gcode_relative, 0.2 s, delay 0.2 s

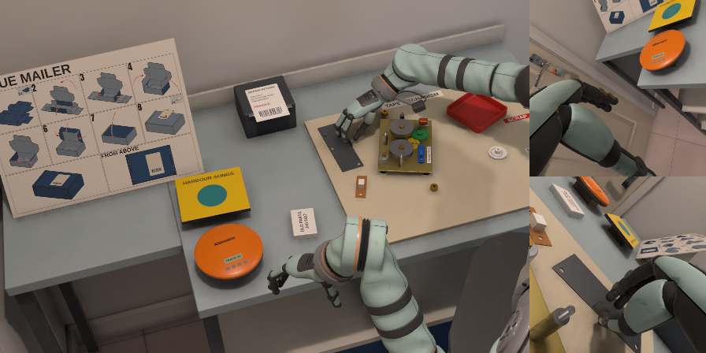R 501 -428 33, 22 18 -96, 68 67 28, 15, tips 12 26 105, 18 53 106, 3 53 106. L 392 102 194, 0 0 -100, -100 0 0, 81, tips 13 10 103, 18 -89 104, 3 -89 105. Base. Camera 83 775 1222, 33 -62 -71, -92 -39 -8

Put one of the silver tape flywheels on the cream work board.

T1 G91 G1 X0.0 Y-0.2 Z20.4 A0.0 B0.0 C0.0 S14.6
